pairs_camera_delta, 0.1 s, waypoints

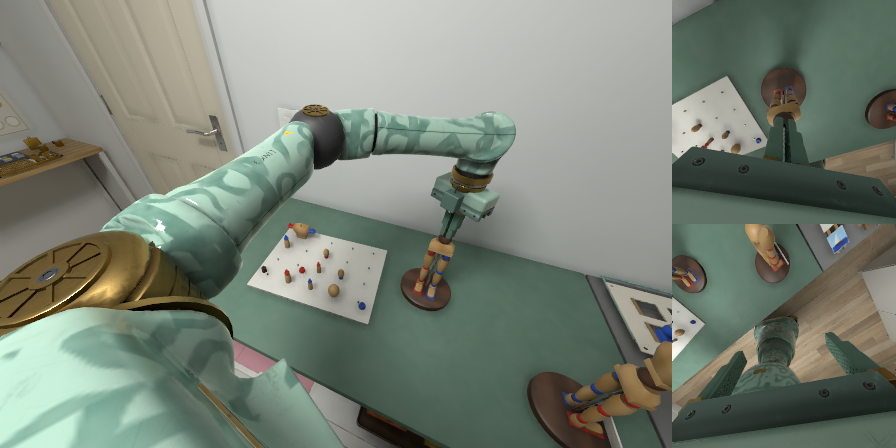R 335 140 117, 0 76 65, 67 48 -57, 110. L 255 16 540, 0 77 64, 54 54 -65, 5. Base. Head 48 40. Camera 584, 0 -76 -64

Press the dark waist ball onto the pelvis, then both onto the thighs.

R: position x=+0 y=+0 z=+0 rotation rx=-0.1 ry=+0.2 rz=-0.2 | L: position x=+0 y=+13 z=+10 rotation rx=+0.1 ry=+0.0 rz=+0.0 grip=-5 | base forward=+0 left=+0 turn_left=+0.0 | head pan=-0.2 tilt=-0.1
